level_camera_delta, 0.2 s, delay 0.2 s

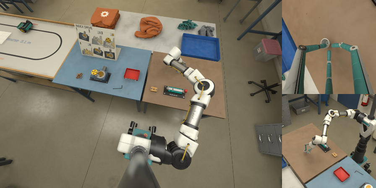R 391 872 604, 46 88 10, -86 47 -19, 20, tips 0 -16 200, 14 8 200, -14 8 199. Base. Camera 1783, 0 93 36, 100 0 0

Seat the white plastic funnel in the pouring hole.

R509516502500500500501t500500500i500500500m500500500 B500500500
